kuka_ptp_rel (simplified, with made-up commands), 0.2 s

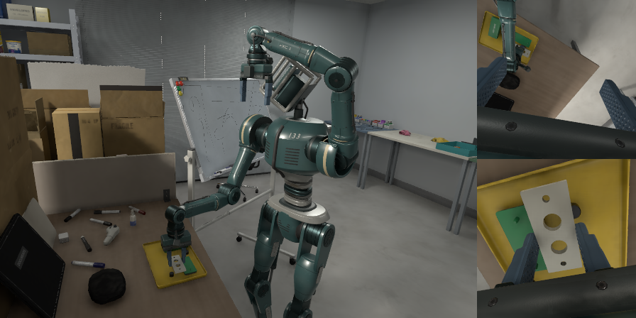R joints 29 -5 -5 65 -1 -95 112, 515 -166 58, -1 0 -100, 96 -26 -1, 44. L joints 157 9 -103 74 154 -108 68, 288 1 708, 0 0 -100, 0 100 0, 110. Torso joints 499. Base. Camera 1054 777 809, -64 -71 -28, -75 66 4

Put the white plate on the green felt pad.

R: PTP_REL {A1 -2.89, A2 0.28, A3 -0.01, A4 4.14, A5 -0.08, A6 -1.21, A7 -0.24}
R: GRIP(34.3)
L: PTP_REL {A1 0.08, A2 -0.01, A3 0.04, A4 0.04, A5 0.05, A6 0.00, A7 0.07}
